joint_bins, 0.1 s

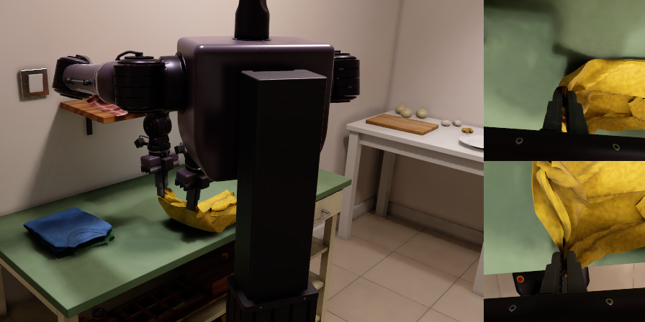R joints 78 10 -104 101 -72 -23 153, 368 44 893, 14 6 -99, 45 -90 1, 6. L joints 85 26 -107 85 -71 2 -4, 477 109 898, -8 -4 -100, 45 -89 0, 5. Torso joints 809. Base. Camera -900 391 1492, 88 -34 -33, -35 -94 4

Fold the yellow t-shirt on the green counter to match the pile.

128 128 128 128 128 128 128 10 128 128 128 128 128 128 128 4 128 136 114 128
